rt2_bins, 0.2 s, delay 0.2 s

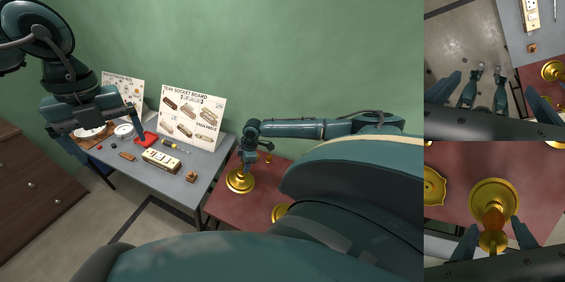R 366 -394 139, 0 0 -100, -87 50 0, 56. L 416 14 442, 0 0 -100, 0 -100 0, 110. Base. Camera 99 -45 673, 61 -40 -68, -54 -84 0

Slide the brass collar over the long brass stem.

0 128 128 128 128 128 128 74 128 128 128 128 128 128 0 128 128 128
